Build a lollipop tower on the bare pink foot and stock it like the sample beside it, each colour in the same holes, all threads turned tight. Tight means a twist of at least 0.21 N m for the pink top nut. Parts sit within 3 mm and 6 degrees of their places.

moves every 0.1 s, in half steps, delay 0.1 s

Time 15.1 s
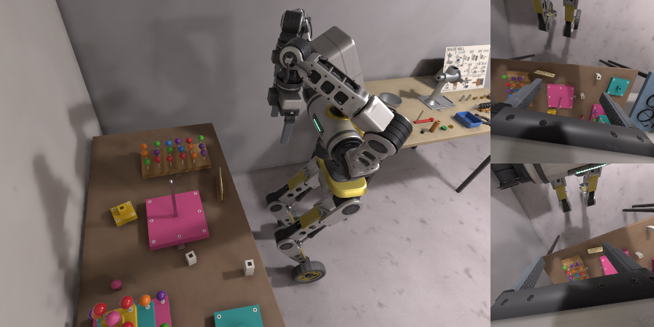C544 R543631486500600500515500401110e562598552 L534623411500600500514500401110e593598382

hold
R500494500 L500494500
R500480500e500482500 L500480500e500482500
R500468500e499464502 L500468500e501464498
R500464500e499460502 L500464500e501460498
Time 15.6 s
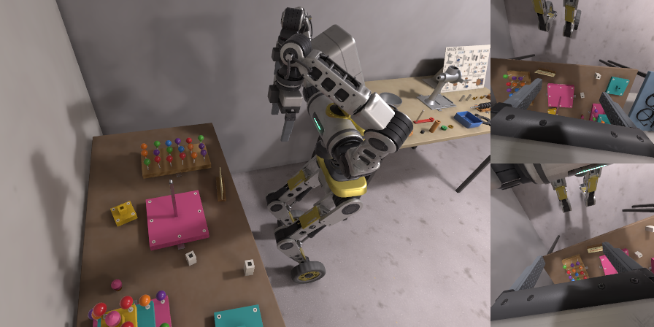C544 R543626486500600500515500401110e562594552 L534619411500600500514500401110e593595382

R500474500e499470502 L500472500e501470498
R500488500
hold
hold
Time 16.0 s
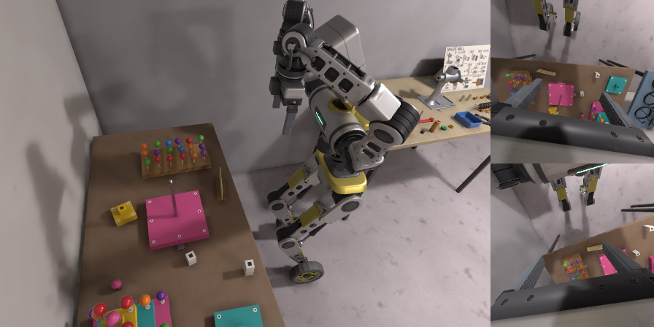C544 R543623486500600500514500401110e562590552 L534616411500600500514500401110e593591382

R500498500
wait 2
B500500505
B500500515
B500500526
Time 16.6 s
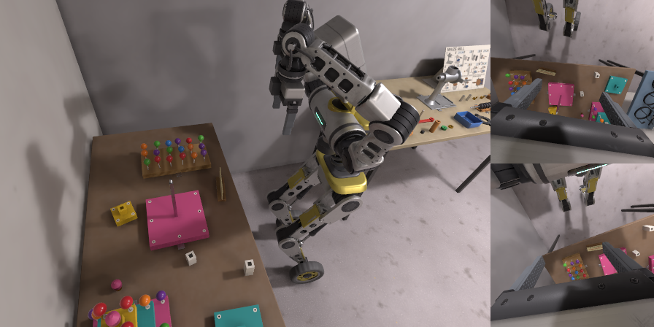C544 R543623485500600500516500401110e560590551 L536615410500600500516500401110e595591382

L501500498 B500500536
B500500546
L501500498 B500500554
R499500497 B500500562
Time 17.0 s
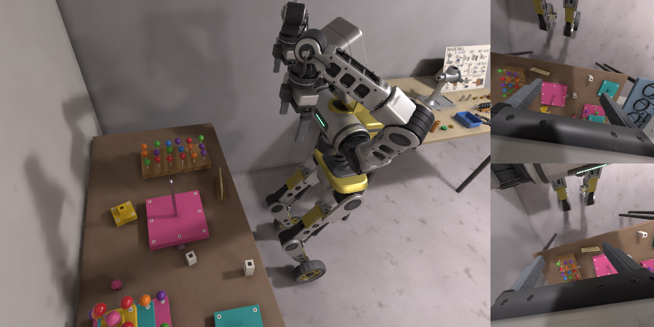C544 R542623477500600500527500404110e551590544 L543615401500600500527500404110e608591380

B500500568
B500500573
B500500576
B500500578
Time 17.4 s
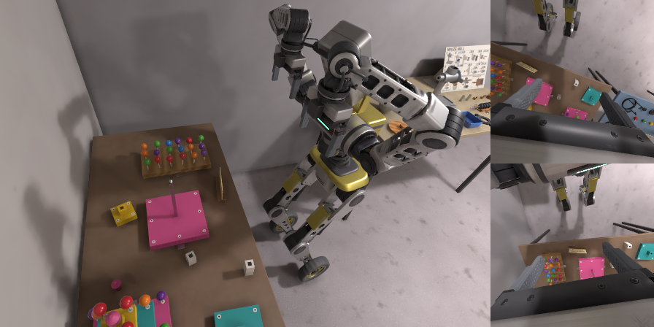C544 R544623462500600500547500412110e537590528 L561616388500600500547500412110e628591381

B500500579
B500500578
L502498501 B500500575
B500500571
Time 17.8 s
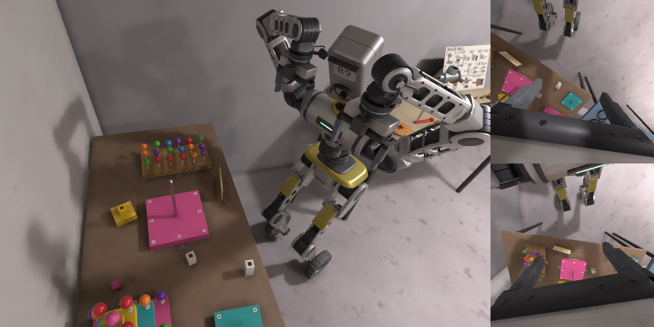C544 R549623446500600500567500425110e527590509 L583615379500600500567500425110e650591388

L500500500 B500500566
B500500560
B500500553
B500500544
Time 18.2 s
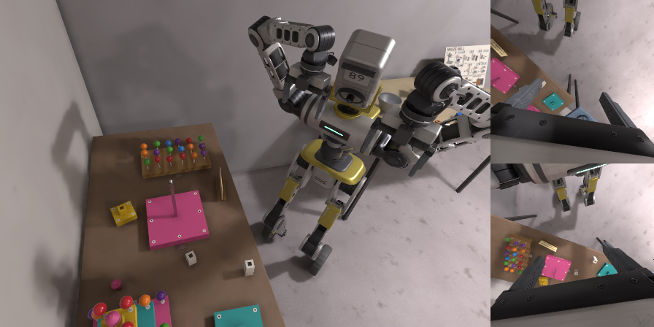C544 R555623434500600500580500440110e522590493 L602615375500600500580500440110e666591396

R499500502 B500500534
B500500523
L497500501 B500500512
B503500503
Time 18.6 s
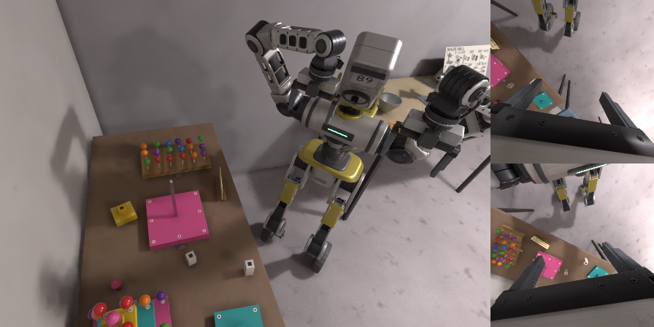C544 R559623429500600500585500447110e521590486 L612615374500600500585500447110e671591401

B512500498
B525500495
B539500493
B550500492
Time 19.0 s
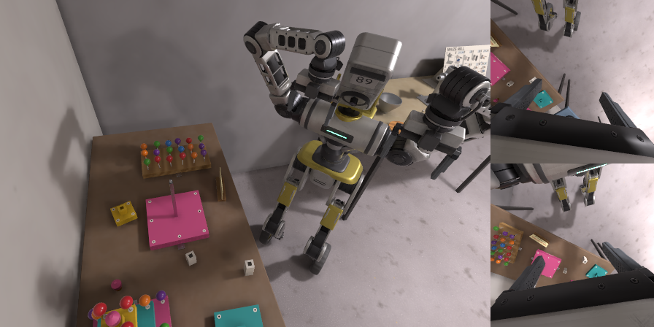C544 R556623424500600499585500447110e516590479 L607615369500600500585500447110e665591392

B557499491
B560499490
B559499490
B554500490
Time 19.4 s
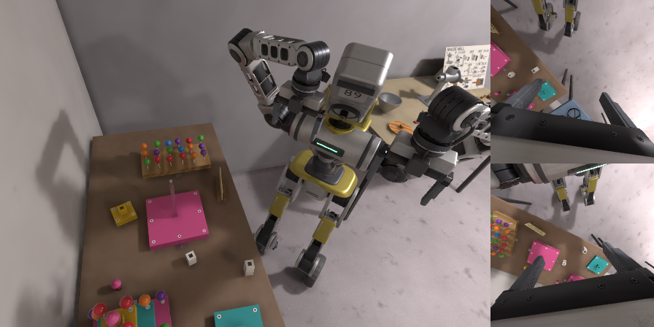C544 R540623404500600500583500444110e502590460 L590615347500600500583500444110e649591369

B546500492
B535500494
B521500496
B508500498
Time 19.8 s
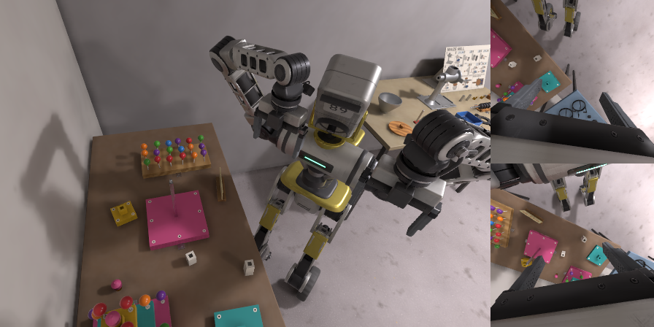C544 R528623390500600500582500442110e493590448 L577616331500600500582500442110e638591354

hold
B500500500
B502500500
B503500500
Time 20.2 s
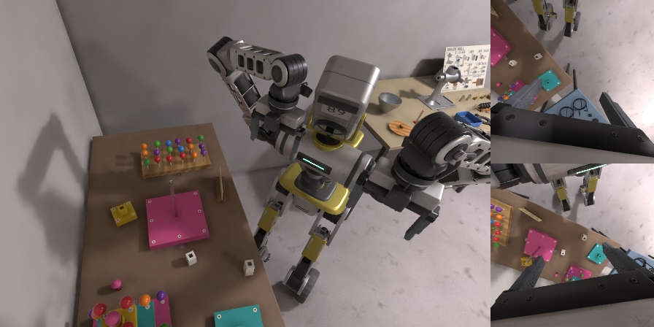C544 R528623390500600500582500442110e493590448 L577615331500600500582500442110e638591354

B504500500
B506500499
B507500499
B507500499
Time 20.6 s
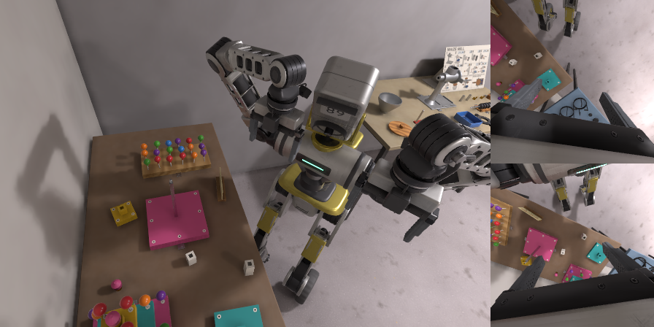C544 R527623388500600500582500442110e491590447 L575615330500600500582500442110e636591352

B507500499
B508500498
B509500498
L498500499 B509500498
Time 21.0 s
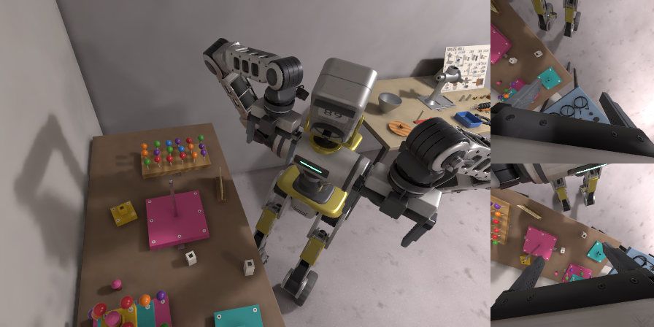C544 R525623386500600500581500442110e490590444 L573615327500600500581500442110e634591349

B509500499
B510500499
B511500498
B511500498
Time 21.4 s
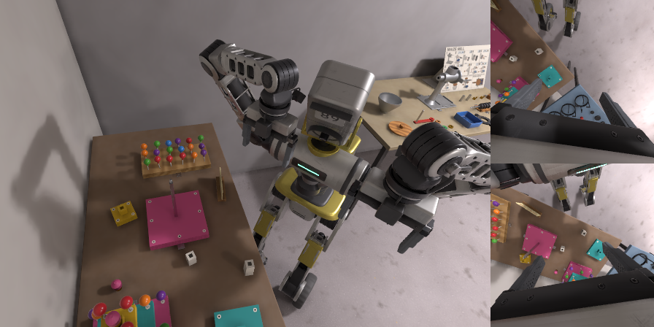C544 R522623382500600500581500441110e487590441 L569615323500600500581500441110e631591345

B510500498
B510500498
B511500498
B511500498
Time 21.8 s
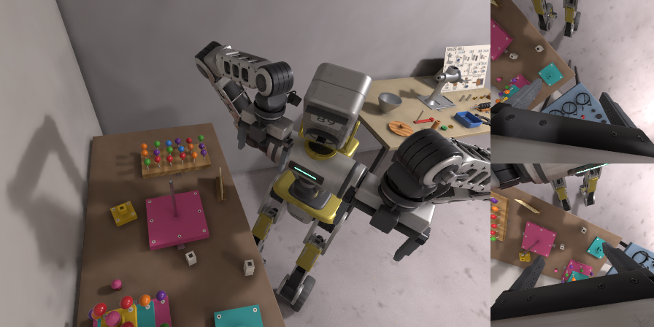C544 R519623379500600500581500441110e484590438 L567615320500600500581500441110e628591341

B510500498
B510500498
B510500499
B510500499
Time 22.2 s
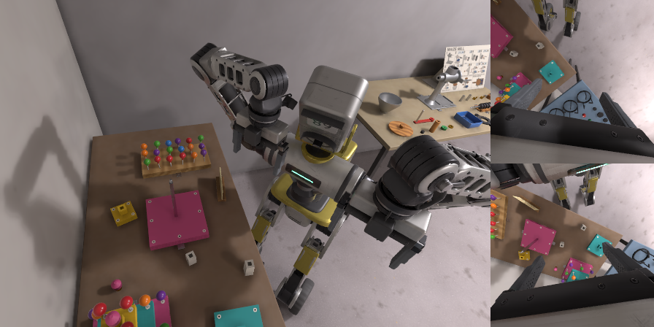C544 R516623376500600500580500441110e482590435 L563615316500600500580500440110e625591337

B509500498
B508500498
B507500499
B507500499
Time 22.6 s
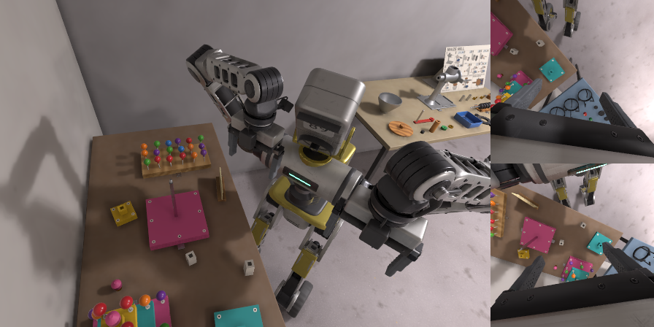C544 R513623372500600500580500440110e480590432 L560615313500600500580500440110e622591334

B507500499
B506500499
B504500499
B503500499
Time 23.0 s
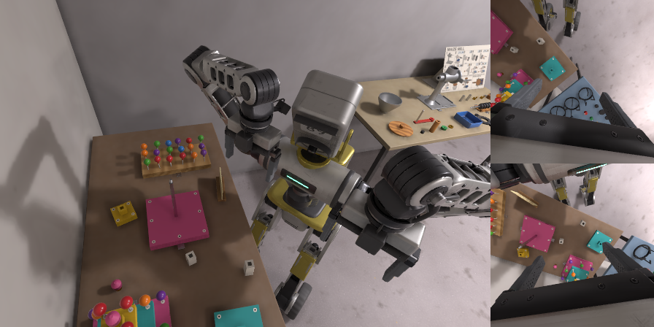C544 R512623371500600500580500440110e478590430 L558615311500600500580500440110e620591332

B503500500
hold
B501500500
hold
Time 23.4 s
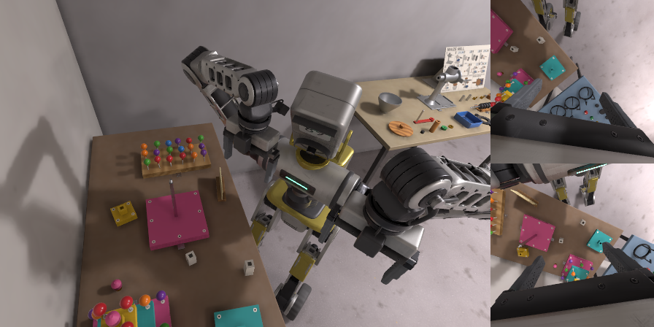C544 R511623370500600500580500440110e478590430 L558615310500600500580500440110e620591331

hold
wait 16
R502530497506506494460
R501560494514514490460
R499580490518518486460e478518479
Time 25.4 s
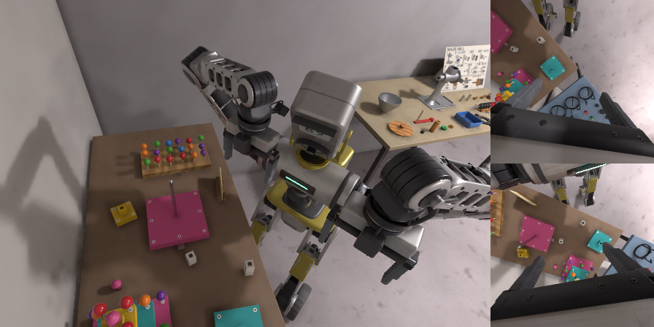C544 R512627369503600503578500437089e476592428 L558615310500600500580500440110e620591331

R503590488519520481472e475520475
R505594489520522479500e470524472
R505592489520522479500e468530468
R506592487518522478500e468534468
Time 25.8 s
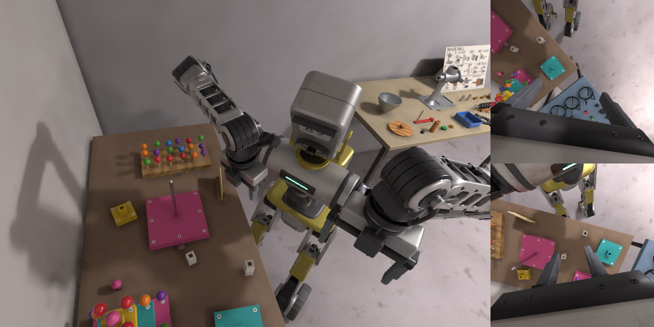C544 R512647367518597516567500426046e470597422 L558615310500600500580500440110e620591331

R504592486515522479500e467538470
R504592486514522478500e467542470
R504592486515522476500e465546469
R504590486515522476500e466552467
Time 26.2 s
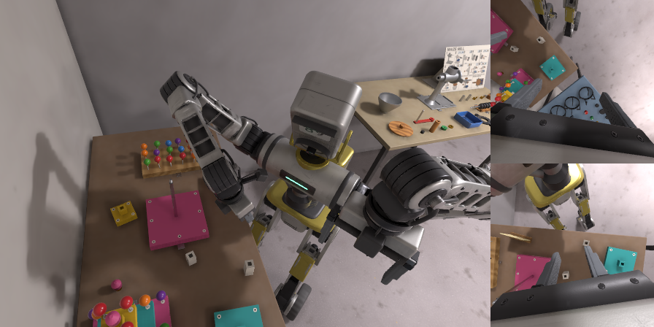C544 R513667364537590523554500416046e462606415 L558615310500600500580500440110e620591331

R505590484512522477500e467556470
R503590483510520476500e468562473
R503590483510520476500e468568473
R504590482509522475500e470574476
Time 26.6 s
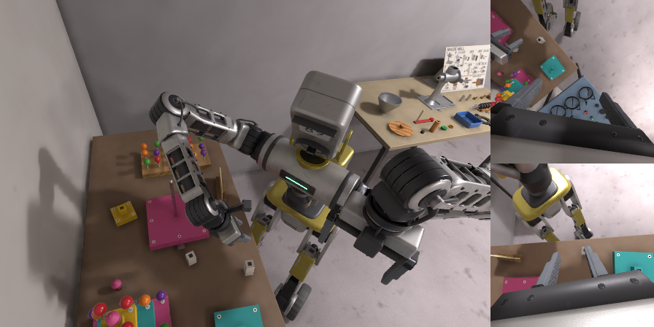C544 R514690360559577524538500407046e455620408 L558615310500600500580500440110e620591331

R504590482509522475500e472578480
R503590483508522476500e476584482
R503588483505520477500e476590492
R502576489502512485500e483582497
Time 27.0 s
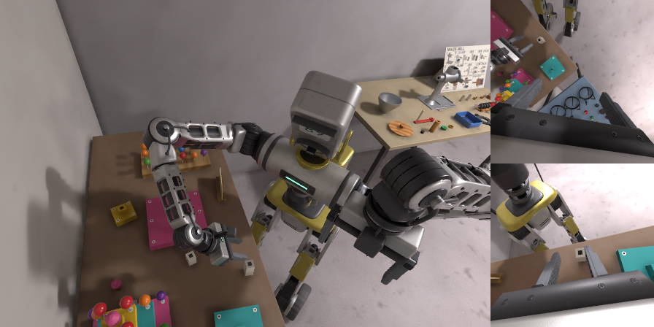C544 R515707357574565519524500403046e450639404 L558615310500600500580500440110e620591331

R501558494501506494500
R499532497
hold
R500500500
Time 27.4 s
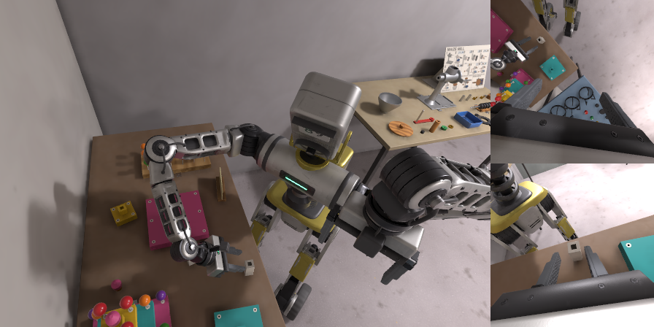C544 R515718355578561516520500402046e449647403 L558615310500600500580500440110e620591331

hold
hold
R511514502
R523528505
R529534506
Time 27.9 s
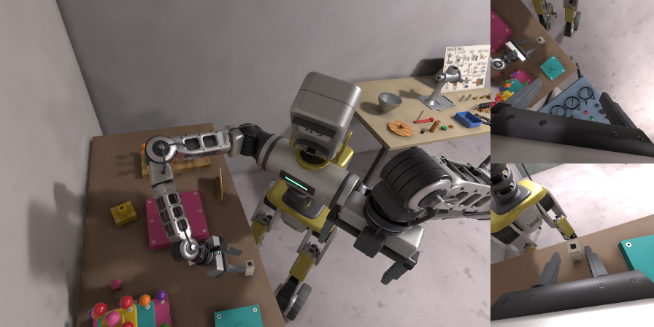C544 R517720356578561516520500402046e449648402 L558615310500600500580500440110e620591331

R529534506
R527532505
R523528505
R514516504
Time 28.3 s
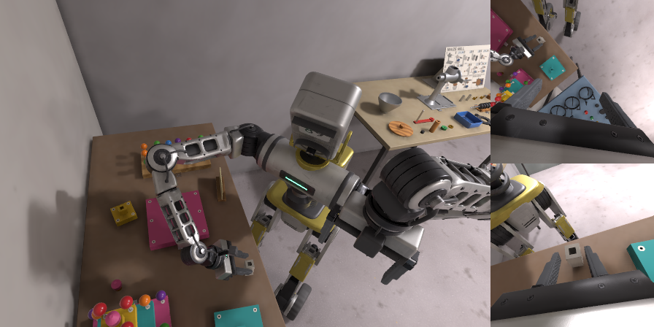C544 R523727357578561516520500402046e450653399 L558615310500600500580500440110e620591331

hold
R500500500
hold
R500500500498500499460
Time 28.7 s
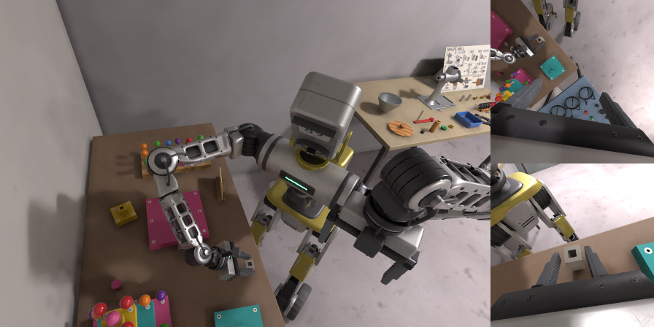C544 R524728357578561516520500402046e451653399 L558615310500600500580500440110e620591331

R500500500498500499460
R500500500500500500468
hold
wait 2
R496466500500502500500
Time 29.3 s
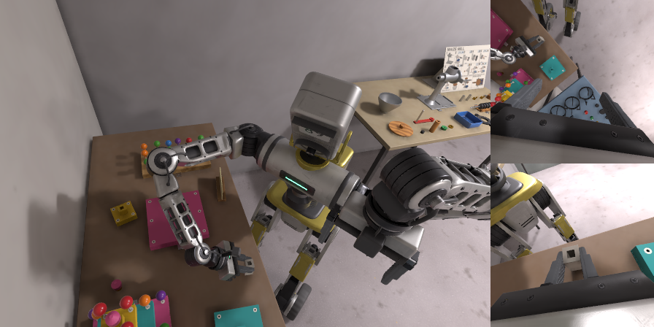C544 R524728357578561516520500402027e450653399 L558615310500600500580500440110e620591331

R489432503500506500500e489452529
R469422509500518500500e480440558
R448426515501530498500e470452592
R437430515501534498500e468474615
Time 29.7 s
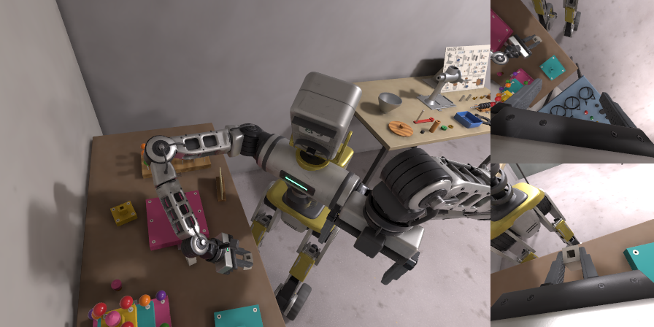C544 R518713359579561505507500400027e446643412 L558615310500600500580500440110e620591331

R434432515500536500500e478488614
R436434516500536500500e487496619
R436434516500536500500e497496614
R434434515501536498500e505506609
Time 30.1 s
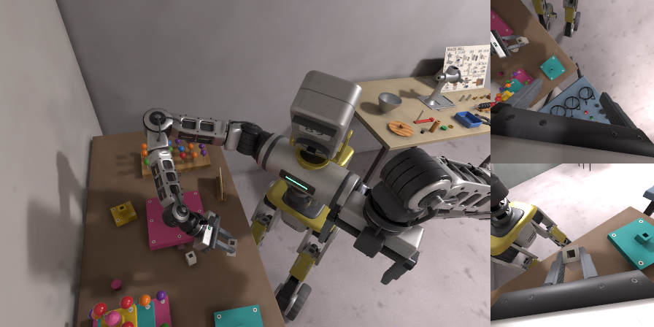C544 R505700362578561486483500402027e443641437 L558616310500600500580500440110e620591331

R433434517501536498500e512514602
R432438519500536500500
R433438520500536500500
R436442526502538501500
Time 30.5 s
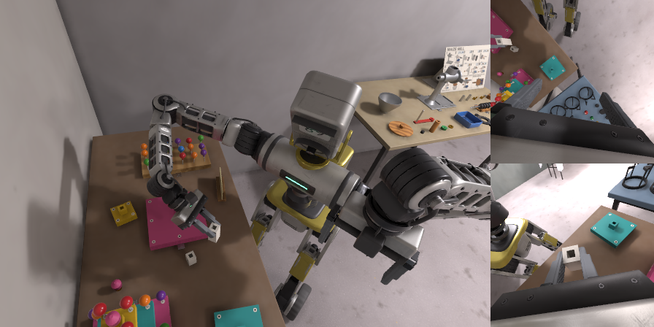C544 R490685366571560465456500410027e447644459 L558615310500600500580500440110e620591331

R437446536502538501500
R440452547500536500500
R443460554500536500500
R445466562500536500500
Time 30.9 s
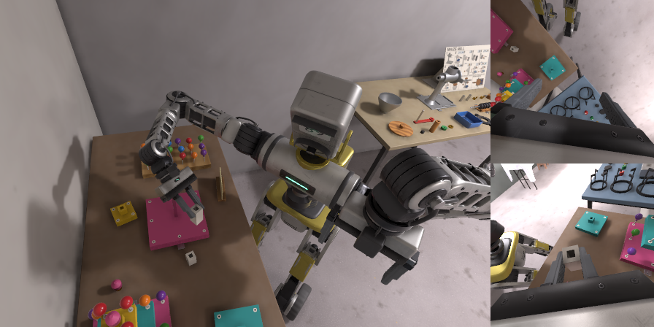C544 R476674375558561446432500426027e455655477 L558615310500600500580500440110e620591331

R446468568500536500500
R445470572500536500500e551568544
R447470573503536499500e548562537
R447470573501536498500e542552524
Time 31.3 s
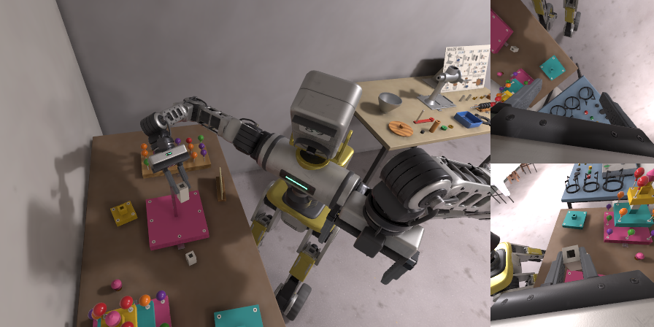C544 R464667390541560432414500448027e466669487 L558615310500600500580500440110e620591331

R448474569500534500500
R460498553502526501500
R475522532502516501500
R490520512
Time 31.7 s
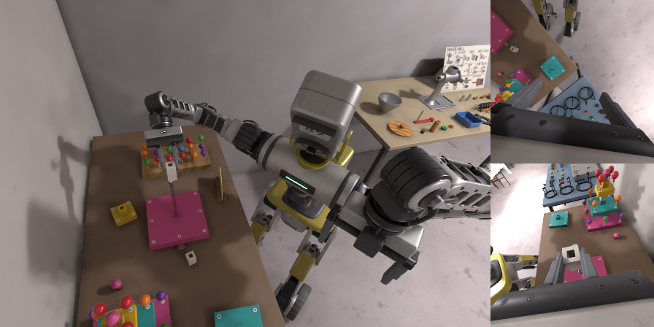C544 R455665403525560424405500469027e474677491 L558615310500600500580500440110e620591331

hold
R500500500
hold
hold
hold
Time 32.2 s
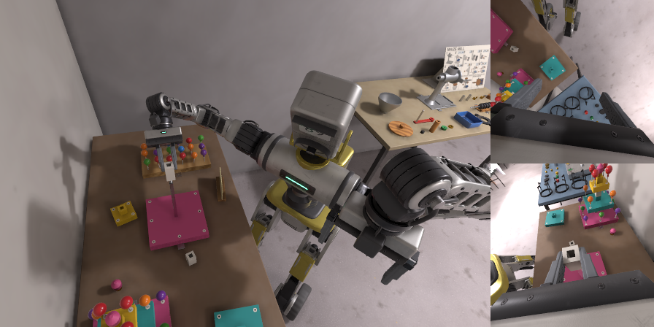C544 R454666404524561424405500470027e475677492 L558615310500600500580500440110e620591331

hold
R499508497
R500518496
R500524496
R499526497500502500500
R500528500
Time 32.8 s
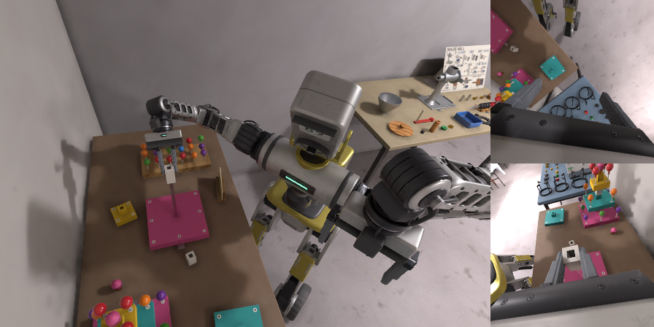C544 R454670403524561424405500470027e477678493 L558615310500600500580500440110e620591331

R500530500e516516505
R500548500e521522504
R500568500e531524507
R500578500e534522510
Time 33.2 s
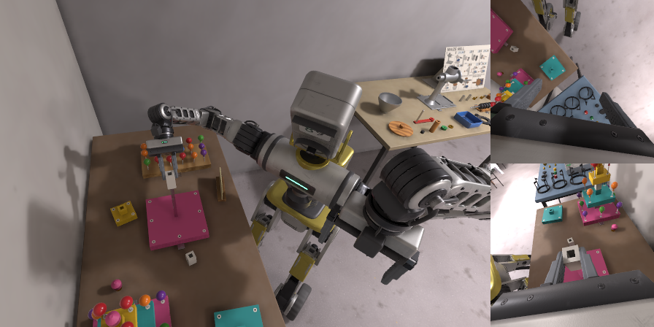C544 R454679403523561424404500471027e482683494 L558615310500600500580500440110e620591331

R500580500e532522506
R500582500
R500582500
R500582500e524514503
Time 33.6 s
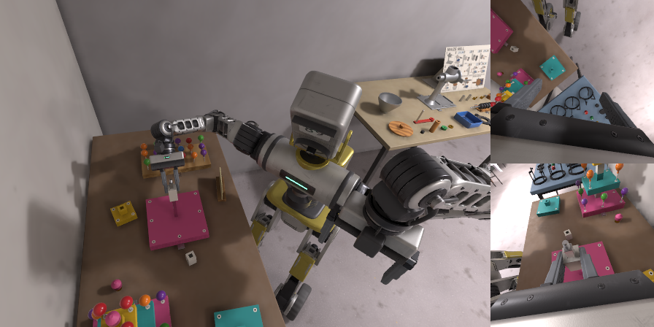C544 R454697403523560424404500471027e489686495 L558615310500600500580500440110e620591331

R500580500e518504504
R500576500e511490509
R502570501e502484508
R500552500e497484508
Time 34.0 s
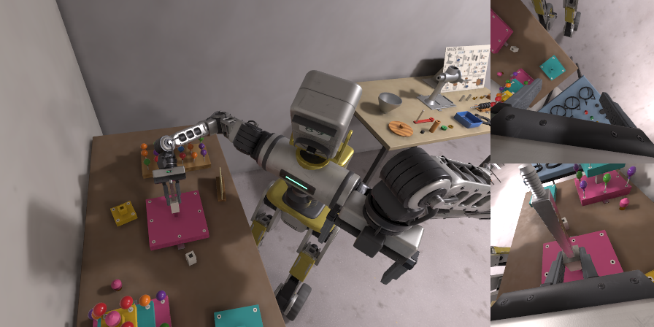C544 R454714403523560424404500471027e491686497 L558615310500600500580500440110e620591331

R500532500e494486506
R500516500e496492502
hold
hold
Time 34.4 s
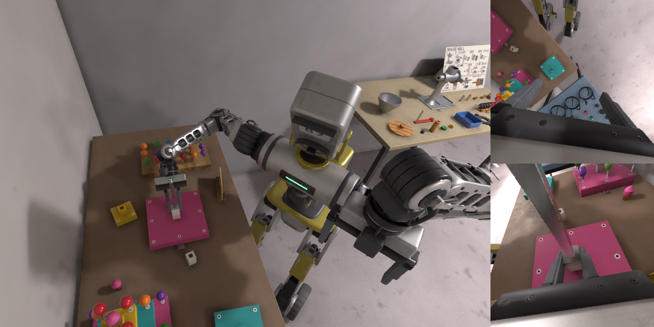C544 R454721403523560424404500471027e491684497 L558615310500600500580500440110e620591331

hold
R500500500500500500519
hold
hold
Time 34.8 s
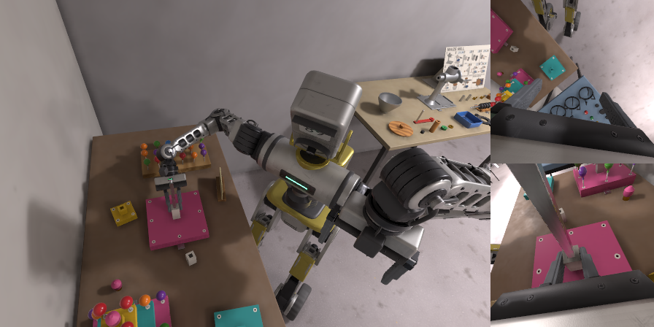C544 R454721403523560424404500471046e491684497 L558615310500600500580500440110e620591331

R500500500
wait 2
R492476528
R484450552
R482428555e517488511
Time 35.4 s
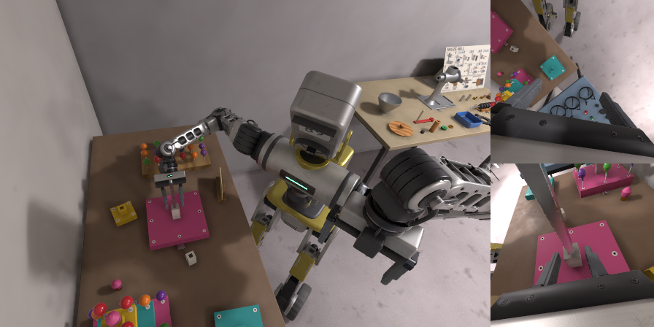C544 R452715409523560424404500471046e493682499 L558615310500600500580500440110e620591331

R485412547e507488507
R492398528e492482505
R497390508e478480501
R500388500500498500500e467480496
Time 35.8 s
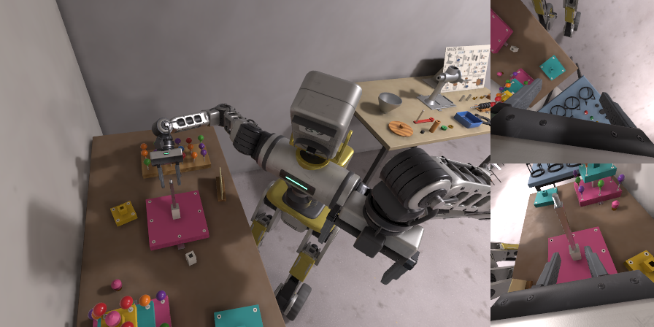C544 R450694415523561424404500471046e492679500 L558615310500600500580500440110e620591331

R501388498e462478493
R501388498e457476490
R499390497e454472487
R498406499e454476483
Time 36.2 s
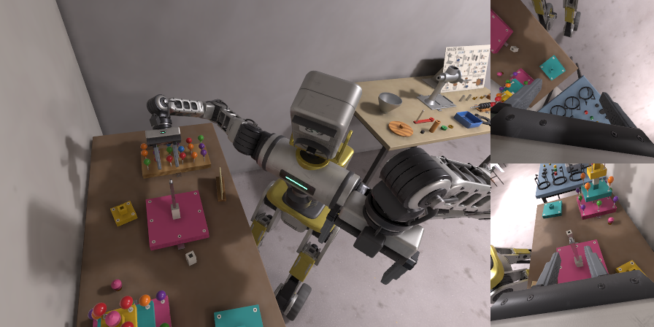C544 R450670415523561424404500470046e483674498 L558615310500600500580500440110e620591331

R500428500
R501458498
hold
hold
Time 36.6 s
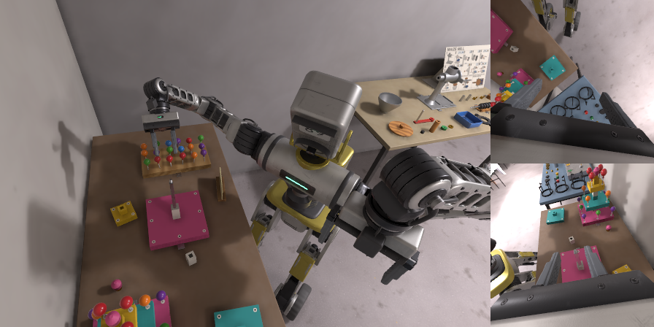C544 R450660415523561424404500470046e479671496 L558615310500600500580500440110e620591331

hold
hold
R503494492498498499500
R506486480495496497500
R508476465490496494500
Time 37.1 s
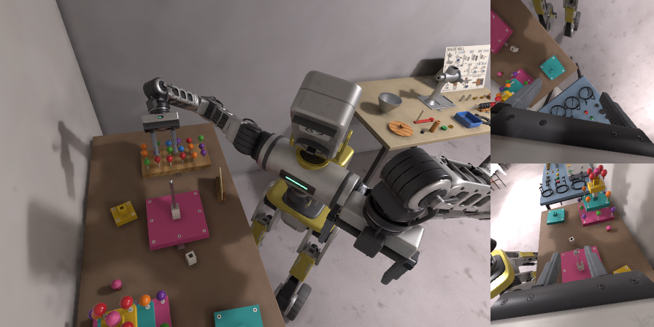C544 R451659414525560424405500469046e477670496 L558615310500600500580500440110e620591331

R514466452485494490500
R521454440482490487500
R527446430481488481500
R533436421478488475500
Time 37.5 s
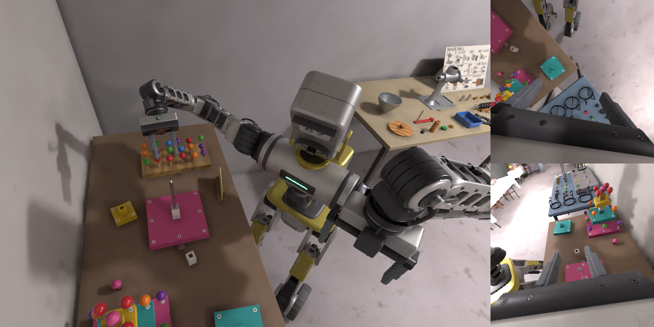C544 R455649401536546419408506462046e470666492 L558615310500600500580500440110e620591331

R537428415477488469500
R543422409478490463500
R546420404480490457500
R548418400482490449500
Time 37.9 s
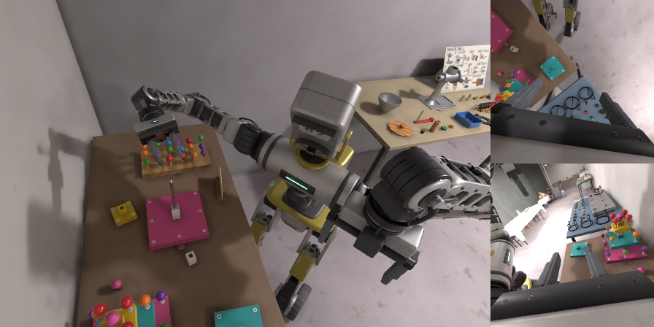C544 R463635383550525417414521454046e460658483 L558615310500600500580500440110e620591331

R543420397489492441500
R539426392495494436500
R536438386503498431500
R533456379512500428500
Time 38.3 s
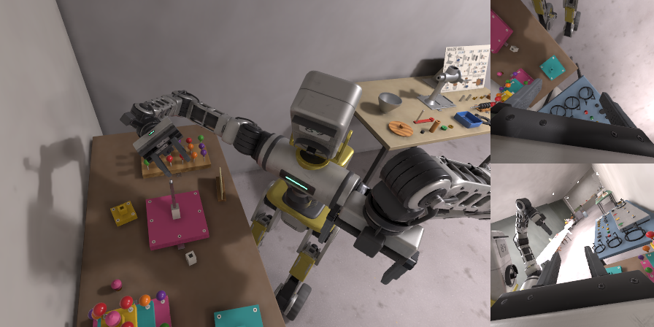C544 R472618360560494420434553447046e450648468 L558615310500600500580500440110e620591331

R531476375522504427500
R529496372533508424500e475464409
R531510375544510419500e483462407
R532518388552510412500
